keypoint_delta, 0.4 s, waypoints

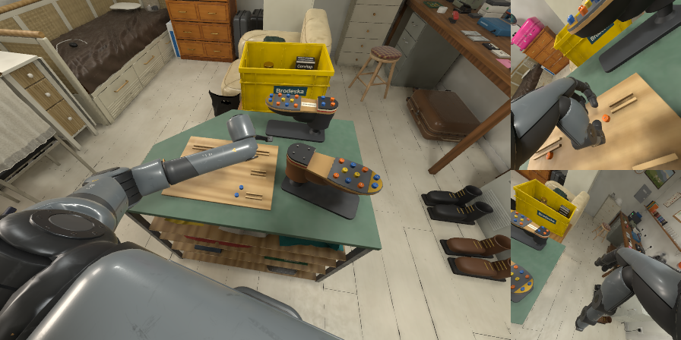R 477 86 229, 0 100 0, 36 0 93, 96, tips 17 -13 122, 29 106 123, 6 107 125, -18 107 121. L -24 583 554, -1 100 -1, -5 -1 -100, 13, tips 17 -26 108, 26 -67 109, 6 -44 75, -13 -41 67. Base. Head 21 53. Camera 1368, 0 79 61, 100 0 0

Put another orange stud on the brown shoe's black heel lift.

R500500500 L500542501503501508503500500t500500500i500500500m500500500r500500500 B500500500
